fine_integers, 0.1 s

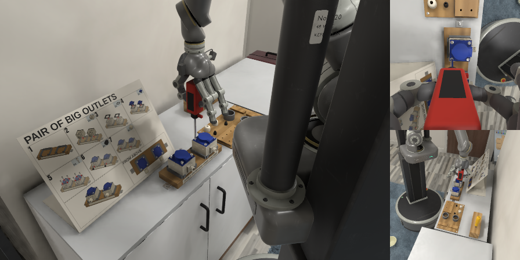R 436 258 222, -4 -1 -100, -73 -68 3, 35, tips 0 -35 156, 30 95 177, 0 24 157, -30 95 176. Base. Camera -335 336 674, 81 -8 -58, -10 -99 -1
43560,25768,22217,28598,-12447,-456,3528,0,-3453,15627,3034,9470,17650,0,2405,15680,-3034,9479,17603,0,0,0

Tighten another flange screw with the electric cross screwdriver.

43478,25674,21480,28549,-12412,-473,2006,0,-1542,14929,3034,9436,17665,0,-529,14130,-3034,9444,17618,15,4,3
